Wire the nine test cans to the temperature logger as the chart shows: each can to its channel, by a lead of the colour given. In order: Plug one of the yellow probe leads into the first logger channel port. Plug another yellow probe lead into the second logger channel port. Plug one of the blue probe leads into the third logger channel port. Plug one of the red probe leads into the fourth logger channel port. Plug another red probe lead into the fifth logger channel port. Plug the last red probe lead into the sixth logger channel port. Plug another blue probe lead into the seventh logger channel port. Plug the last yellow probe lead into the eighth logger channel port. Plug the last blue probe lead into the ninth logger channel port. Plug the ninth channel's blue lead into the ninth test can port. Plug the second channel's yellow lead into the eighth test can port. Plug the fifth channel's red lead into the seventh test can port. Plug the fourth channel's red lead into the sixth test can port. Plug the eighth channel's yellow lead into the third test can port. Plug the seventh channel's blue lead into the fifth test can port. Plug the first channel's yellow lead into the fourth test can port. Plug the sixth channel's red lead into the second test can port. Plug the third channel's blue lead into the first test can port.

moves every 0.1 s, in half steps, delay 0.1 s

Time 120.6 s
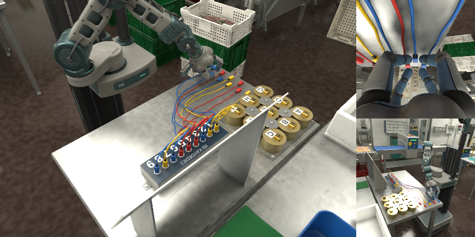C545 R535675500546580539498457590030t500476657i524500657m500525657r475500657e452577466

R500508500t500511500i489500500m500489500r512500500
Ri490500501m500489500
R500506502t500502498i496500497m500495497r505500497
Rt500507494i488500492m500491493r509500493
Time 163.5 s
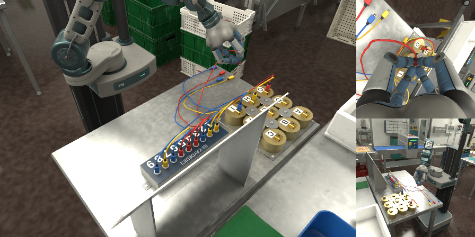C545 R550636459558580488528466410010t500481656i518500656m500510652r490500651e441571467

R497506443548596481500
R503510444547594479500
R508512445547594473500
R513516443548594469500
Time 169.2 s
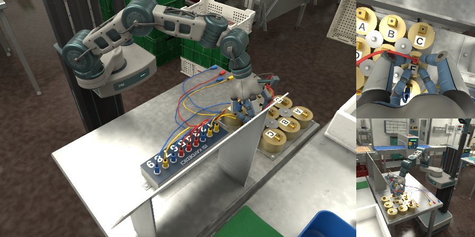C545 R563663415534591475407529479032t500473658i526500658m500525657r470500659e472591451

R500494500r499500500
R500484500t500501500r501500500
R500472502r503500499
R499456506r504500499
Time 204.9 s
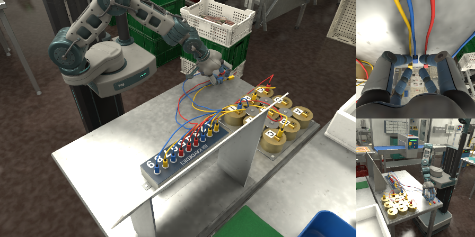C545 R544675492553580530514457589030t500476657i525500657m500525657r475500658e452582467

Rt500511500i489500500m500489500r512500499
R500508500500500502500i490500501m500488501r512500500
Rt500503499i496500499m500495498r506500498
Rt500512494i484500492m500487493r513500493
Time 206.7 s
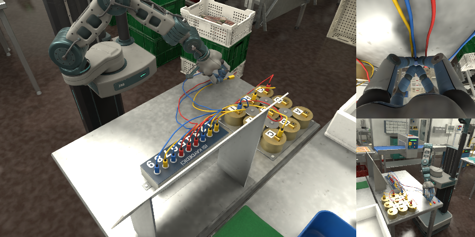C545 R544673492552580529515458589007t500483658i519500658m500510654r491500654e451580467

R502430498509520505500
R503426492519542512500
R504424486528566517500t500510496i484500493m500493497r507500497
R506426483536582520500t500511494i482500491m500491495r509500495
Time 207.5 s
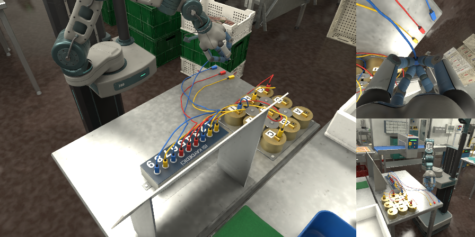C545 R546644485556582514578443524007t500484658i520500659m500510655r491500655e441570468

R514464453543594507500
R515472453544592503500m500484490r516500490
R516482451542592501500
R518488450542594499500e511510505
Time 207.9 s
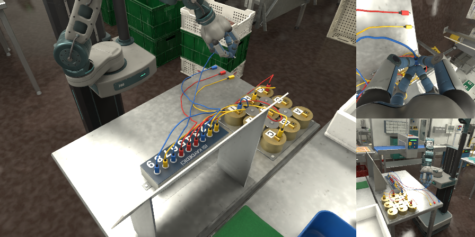C545 R549637475557582501572450452006t500484658i520500659m500510655r491500655e441570468

R520494452543594493500e517512506
R519498456544592489500e517514506
R523502458544590487500
R525506459544592485500
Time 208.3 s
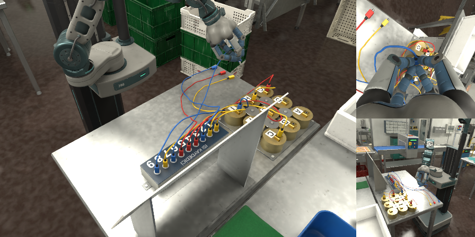C545 R553636464557581488520473406006t500484658i520500659m500510655r491500655e445572469

R529508459544592481500
R531510461543590477500
R533512462541588475500
R537516458541588473500e543536507
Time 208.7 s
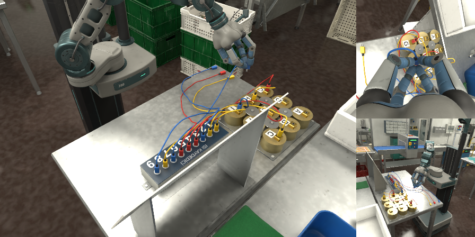C545 R559638455557579476455506411006t500485658i520500659m500510655r491500655e453577469

R543520457542588469500
R546524455540584466500
R544530453529562473500
R540536452518538482500
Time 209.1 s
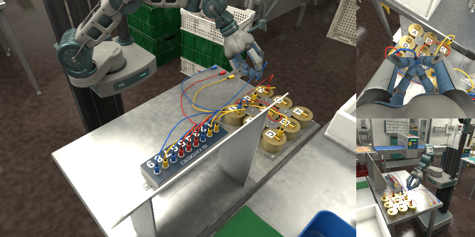C545 R568642446555575465418541459006t500485658i520500659m500510655r491500655e464585469

R528538465507518491500
R516534480i473501485
R507522493i473501485
Rt500512494i480500490m500490494r510500494
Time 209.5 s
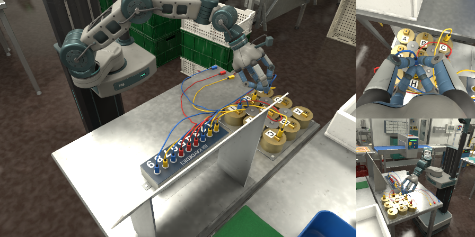C545 R573650439555574462416547472006t500485658i520500659m500510655r491500655e468590467

Rt500508496i485500493m500496497r504500497
hold
R500502498m500495497
R508504487502498500500
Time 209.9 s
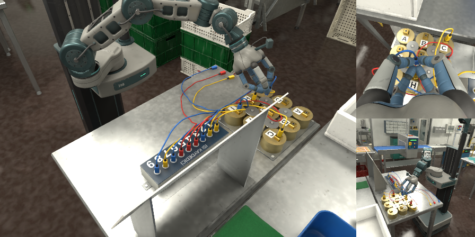C545 R573650439555574462417547471008t500484658i521500659m500511655r490500655e468590467

R515510474
R525518461504500502500
R527524457505500505500
R522530464505498505500
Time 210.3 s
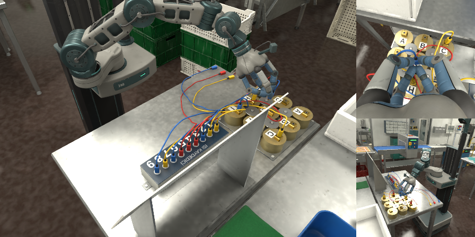C545 R577653433554576464416546472007t500484658i521500659m500511655r490500655e473592463

R513530477504498502500t500509496i484500492m500493497r507500497
R505524491t500508496i485500493m500495498r505500498
R502518496500500500500
R500512498
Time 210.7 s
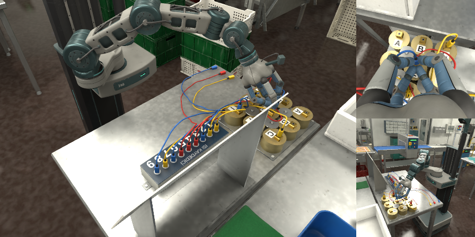C545 R579659429553578466415545472008t500484658i521500659m500511655r490500655e476595460

R500508500
R498508500t500509496i483500493m500493497r507500497
R498506498500500502500t500511495i481500491m500491495r509500495
R496506500505500509500t500512494i479500490m500489494r511500494e509508495
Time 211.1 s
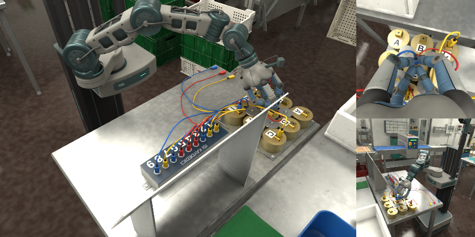C545 R579660429553578466415546472008t500484658i521500659m500511655r490500655e476595460

R494506503509500513500t500514493i477500488m500487492r513500492
R494506503512500518500t500515492i474500486m500485491r515500491
R494506503514500520500t500516492i472500485m500483490r516500490
R496508502514500522500
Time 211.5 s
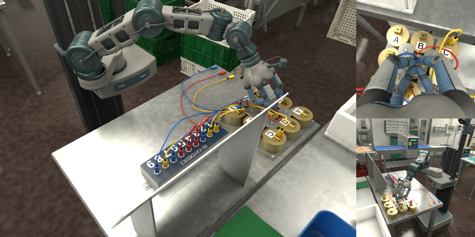C545 R578660429546584471412540475006t500485657i521500659m500510655r491500655e480596458

R496510502512500521500t500516492m500484490
R498510502508498515500
hold
hold
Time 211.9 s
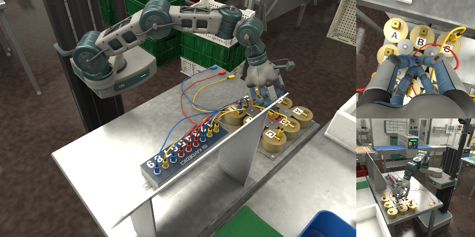C545 R578660429537590477408532477005t500485657i521500659m500510655r491500655e484596457

hold
R498514502t500516491i470500483m500482488r518500488
R498516500t500517490i469500481m500481487r519500487
R498520502
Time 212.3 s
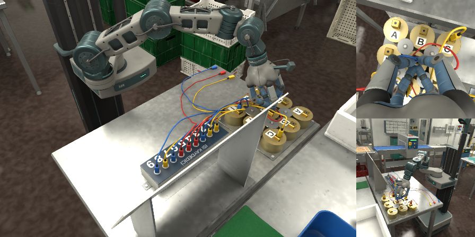C545 R578660429537590477408532477005t500486657i521500659m500509655r491500655e484596457

R498522502t500518490i468500480m500480486r520500486
R498524502t500518489i466500479m500478485r522500485
R498524500t500519489i464500478m500477484r523500484
R498518500
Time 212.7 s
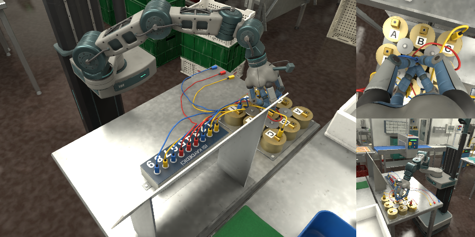C545 R578661429537590477408532477004t500487656i521500659m500509654r492500654e484597457

Rt500520488i463500477m500476483r524500483
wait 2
R498514502t500517490i467500479m500479485r520500485
R498510502t500506495i481500489m500493494r506500494
R498508502t500493500i498500496m500509501r490500501
Rt500489501i504500498m500515503r484500503
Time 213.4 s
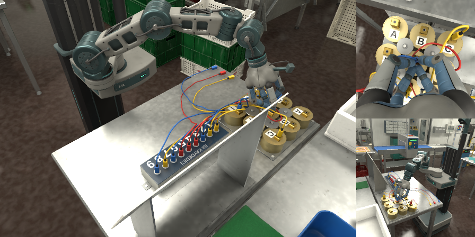C545 R578661429537590477408532477006t500485656i521500658m500510654r491500654e484597457

R500504500t500489502i504500499r483500504
Rt500491502r485500504
R500498502500500500500t500494501m500505501r489500502
Rt500496501r493500502
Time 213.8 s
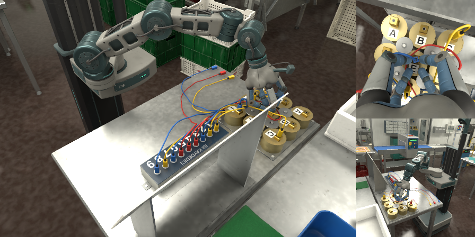C545 R578662429536591477408531477030t500474657i525500657m500523657r474500657e485597456

R500496502t500498501i499500500m500503501
R500494500t500500501r498500501
R500484500r500500501
R500472502t500501500r501500500
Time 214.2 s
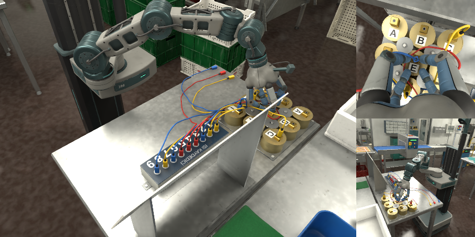C545 R578661429536591477408531477035t500472658i525500657m500526658r469500659e484596457

R497456506t500501499r503500499
R495446511500496500500t500501499m500499499r503500499
R489442525494476503500t500501499r504500499
R482446536487454509500t500501500m500499500
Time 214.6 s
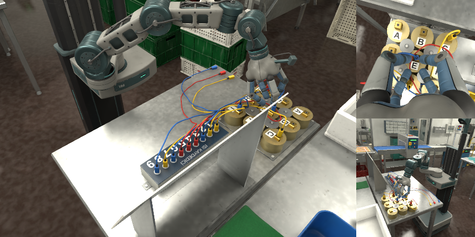C545 R577651431536590478408531474033t500474657i525500657m500526658r472500658e482591458

R477454544480430512500t500501500
R475464543474412513500
R475474545473402511500e458478499
R479480546471402509500r501500500
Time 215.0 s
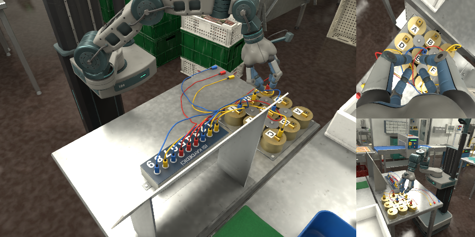C545 R572642441540590484434516426032t500475657i525500657m500525658r474500658e474584459

R481486544471402507500
R485488545469402506500
R487494545468402502500
R488496547468402500500
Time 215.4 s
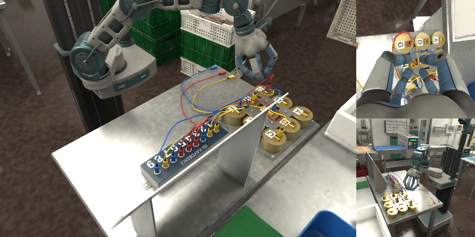C545 R569639451543590493500493400031t500475657i525500657m500525658r475500658e468581460

R490498549466404498500
R492498549466404496500
R492502551465404492500e485504504
R492504553465404490500e485508504
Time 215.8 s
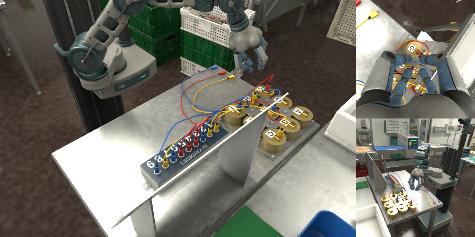C545 R567639461547588503563469429031t500475657i525500657m500525658r475500658e464579460

R491506557463406488500
R491512559461406485500
R489516561462406483500
R485520561462408479500
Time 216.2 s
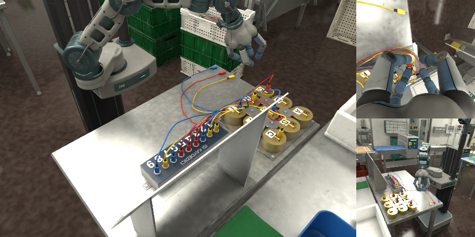C545 R565641474550586512587450496031t500475657i525500657m500525658r475500658e461579462

R485526563460408477500e484508514
R483534562459410475500
R481546558459410473500
R482556550459414473500
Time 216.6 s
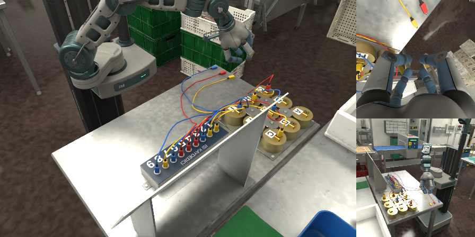C545 R562647487553582522557447562031t500475657i525500657m500525658r475500658e457581466

R485564539468436478500
R489566529482460486500
R494560515491480493500
R497546506
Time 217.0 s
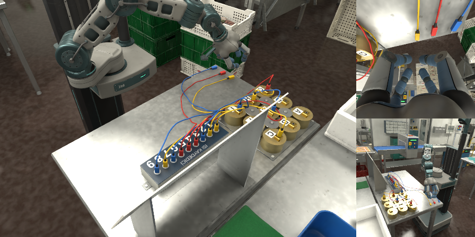C545 R559661495553580528518457588031t500475657i525500657m500525658r475500658e458584468

R498526502
Re498512504
hold
hold
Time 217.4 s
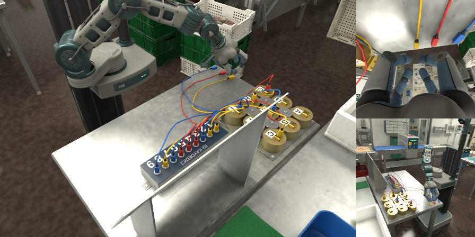C545 R559665495553580528517458589031t500475657i525500657m500525658r475500658e459586468

R496518500500508500500
R492534499502514500500
R490540501e503502506
R492538499500504500500e510498501
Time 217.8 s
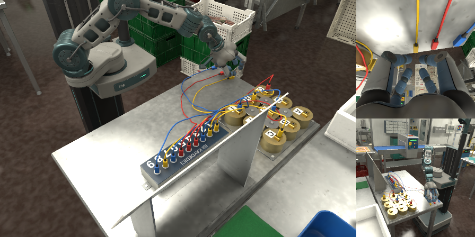C545 R558670496555580525522457587031t500475657i525500657m500525658r475500658e458587470

R496532498
R498524500
R498514498
R498510498t500506501i495500501m500493500r507500500
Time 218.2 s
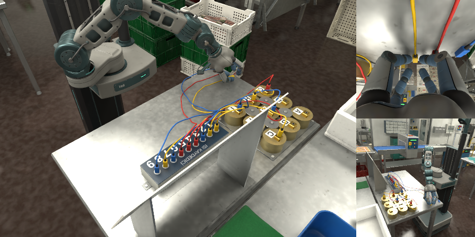C545 R557675495555580525523457587031t500476657i524500657m500525658r475500658e460587470

Rt500511501i489500501m500487500r512500500
R500508502t500510501i490500501
Rt500502497i495500496m500494496r506500496
Rt500507493i487500491m500491492r510500492
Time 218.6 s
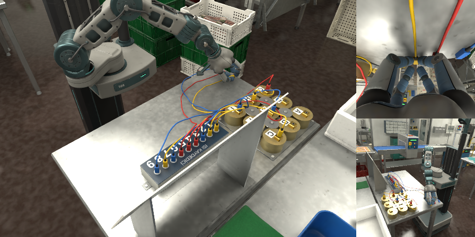C545 R557676495555579525523457587013t500482660i519500659m500514658r485500658e460587469

Rt500510492i483500488m500488490r513500490
Rt500511493i482500489m500489492r511500492
hold
R498504500
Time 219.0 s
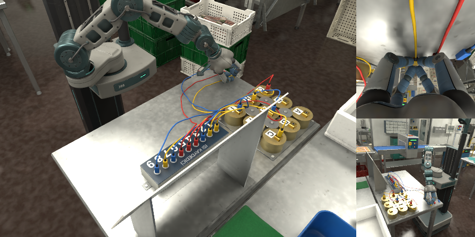C545 R557676495555580525523457587009t500482655i518500656m500510652r490500652e460588470

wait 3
R500502500
R500500500
R500496500
R500488500t500508497i486500493m500494497r506500497
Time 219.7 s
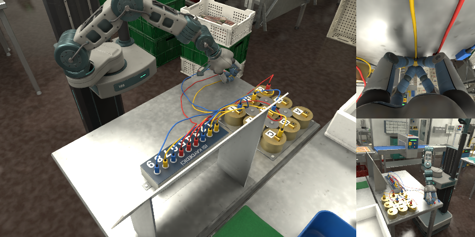C545 R557677495555580525523457587009t500482655i518500655m500510652r490500652e460588470

R500476500t500503499i493500497m500501500r499500500
R500458500t500502499i495500497m500503501r497500501
R500442498502504500500r498500501
R500430496511526505500
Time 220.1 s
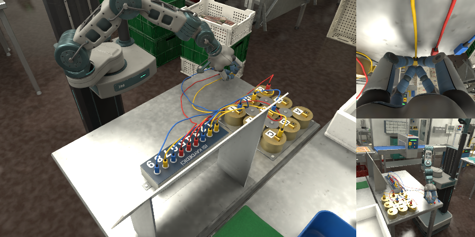C545 R557670495555580525523457587013t500480656i519500656m500512653r488500653e458584469

R503424494525550513500
R503424490536572516500t500504498i493500497m500498499r502500499
R504426484542588517500t500506498i491499496m500496498r504500498
R504430482547596515500t500507497i488499495m500494497r506500497e482486512
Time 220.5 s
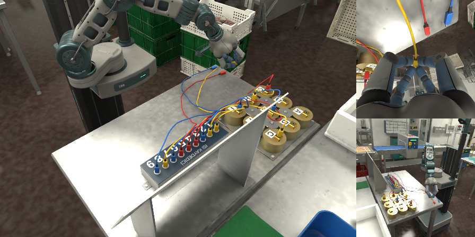C545 R558654493557580518558445560013t500480656i519500655m500512653r488500653e453578470

R507436479547598514500t500508496i486499493m500493496r507500496e487490511
R509444471547598510500t500509495i484499492m500492495r508500495e495494507
R514452465548598506500t500511495i483499491m500490494r510500494e501498506
R519466462548596502500i483499491
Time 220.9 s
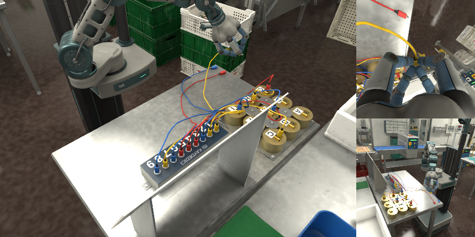C545 R559641487558581505581443487010t500481655i518500655m500510652r490500652e452577472

R521474460549596498500t500510495i483499491m500491495
R525486457549598496500i483499491
R525492457549598492500
R529498459548596487500e527522509
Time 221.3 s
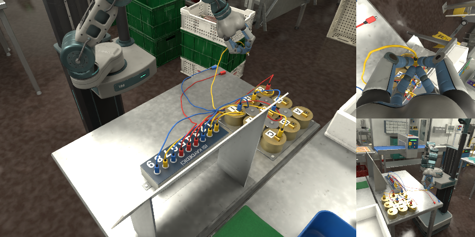C545 R564637478558581493546460421009t500482655i518500655m500510652r490500652e456578472

R531502461548596485500e533528510
R532508464548596481500e537530510
R536510464547594477500e541530511
R539512462545594475500t500511495i482500491m500490495e545534511
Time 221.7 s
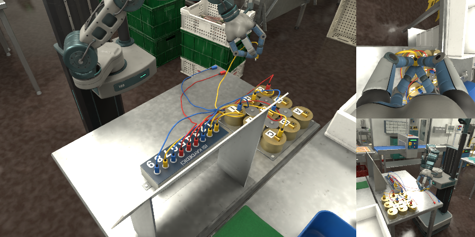C545 R570637470558579480477492403009t500482655i518500655m500510652r490500652e464584474

R543516463546594471500e551540512
R549522461546592467500
R551524460544588467500
R549530457534568472500
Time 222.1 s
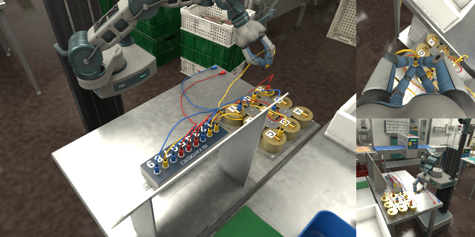C545 R580641461556576468425532442009t500482655i518500656m500510652r490500652e476593476

R545536459522544480500
R532538467509522489500
R520536480503508494500
R509522493
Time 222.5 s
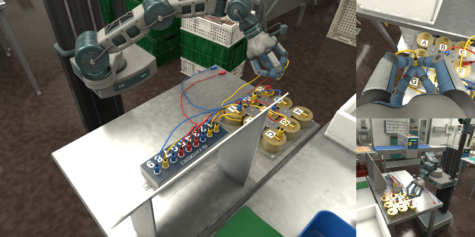C545 R588649453555575463417547472009t500482655i518500656m500510652r490500652e484600475

Rt500507497i488500494m500496498r504500498
R498502498t500503499i493500497m500502501r499500501
hold
hold
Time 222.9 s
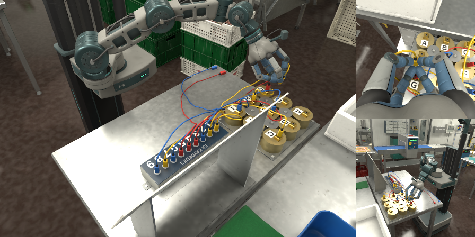C545 R589650453556574462417548472011t500481656i519500656m500511653r489500653e484601474

Rt500505498m500499500
hold
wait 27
R508504487
R517512472
